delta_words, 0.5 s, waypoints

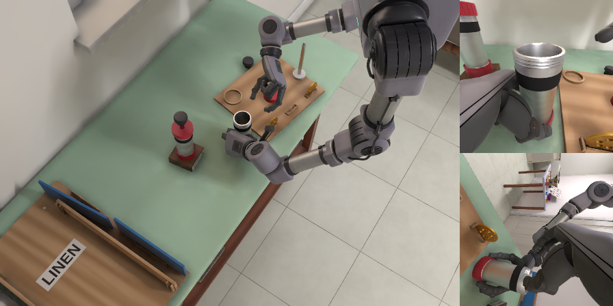R 89 1263 921, -56 62 -55, 67 -4 -74, 50, tips 15 15 124, 24 80 125, 5 80 125, -11 41 66, -27 38 59. L 35 1398 879, 21 79 58, 94 0 -33, 53, tips 17 -11 124, 23 -78 125, 5 -80 125, -12 -43 56, -28 -40 51. Base. Camera 1419, 0 86 50, 100 1 0

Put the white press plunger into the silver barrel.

R right 56 up 32 away 105 ccw 1 tipleft 5 close 34t501516499i499486500m500486499r500500499l500500500 L right 0 close 14t502454486i499522495m499524493r500500500l500500499 B500500500
